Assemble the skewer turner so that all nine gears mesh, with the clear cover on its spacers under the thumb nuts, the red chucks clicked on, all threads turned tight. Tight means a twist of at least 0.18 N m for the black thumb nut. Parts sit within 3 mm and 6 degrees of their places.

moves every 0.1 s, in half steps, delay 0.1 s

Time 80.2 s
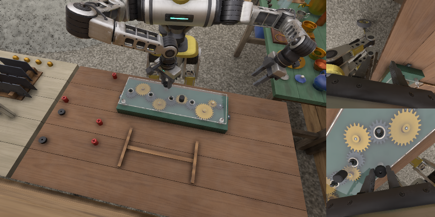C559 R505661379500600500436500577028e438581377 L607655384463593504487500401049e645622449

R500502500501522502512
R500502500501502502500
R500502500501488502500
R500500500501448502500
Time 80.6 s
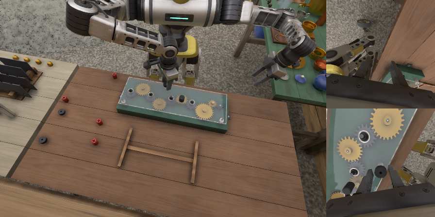C559 R505661379500600501460500592040e439579377 L607655384463593504487500401049e645622450

R500500500500406500500
R500500500502388499500
R500500500502384499500e495512498
R499500498499384498500
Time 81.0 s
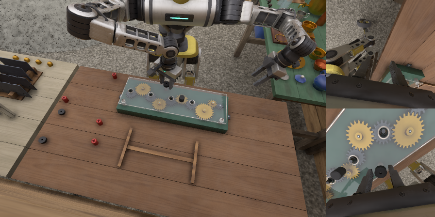C559 R505661379499600501415499553040e438583376 L607655384463593504487500401049e645622450

R500498500499386498500
R500500500500386500500
R500500500500384500500
R500500500502384499500e495510498
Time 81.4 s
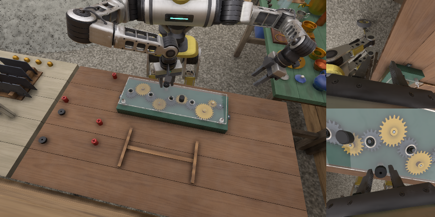C559 R505661379499600500405499468040e437586376 L607655384463593504487500401049e645622449

R500500500502384499500
R500500500500386500500
R500502500500386500500
R500500500502384499500e497506499
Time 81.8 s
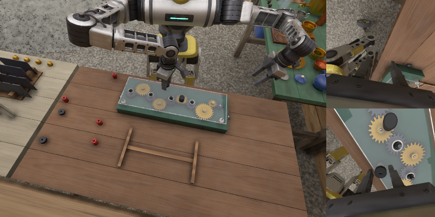C559 R505661379499600500464500407040e436589375 L607655384463593504487500401049e645622449

R500500500501384497500
R500500500499384498500
R500500500500384500500
R500500500500386500500
